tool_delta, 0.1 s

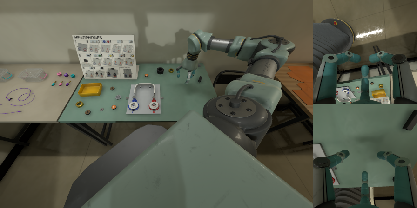R 198 483 542, 0 100 0, 84 0 -54, 72, tips 0 -51 147, 36 21 147, -34 20 147. L -469 384 -96, 0 100 0, -96 0 -28, 22, tips 0 19 133, 17 -10 132, -17 -9 133. Base. Head -41 55. Camera 584, 0 82 57, 100 0 0

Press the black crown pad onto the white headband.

R569538501500500492480t500511500i489494500m508496500 L500500500500500500501t500499500i500500500m500500500 B500500500 E501500
